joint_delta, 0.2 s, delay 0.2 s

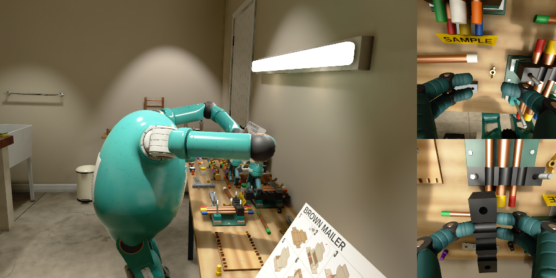R joints 91 50 -78 105 90 -83 -10, 437 -102 119, 0 -1 -100, 10 100 -1, 25, tips 0 -23 129, 12 19 130, -12 19 130. L joints 103 46 -93 107 -82 73 -19, 403 71 117, -4 2 -100, -15 -99 -2, 37, tips 0 28 130, 12 -26 131, -12 -26 131. Torso joints 476. Base. Camera -98 -1307 607, 25 95 -19, 97 -25 3

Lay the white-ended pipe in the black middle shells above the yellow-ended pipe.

R523494501552515492895485t500509496i500492497m500492496 L495563474530489475807501t500500500i500500500m500500500 B500500500
